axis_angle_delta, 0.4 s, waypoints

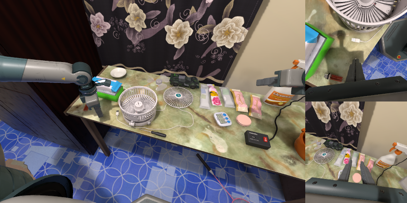R 654 -265 258, 68 18 -71, 25 -97 0, 33. L 467 414 23, 0 0 -100, -76 -66 0, 1. Base. Head 17 48. Camera 130 24 615, 63 20 -75, 30 -95 0

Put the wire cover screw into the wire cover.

right position: 0.0 0.0 0.0; rotation: 0.90 -0.43 0.02 0.1; gripper: 0.9
left position: 2.7 -10.7 12.7; rotation: -0.43 -0.56 -0.70 18.7; gripper: 0.5
base: 0.0 0.0 0.0
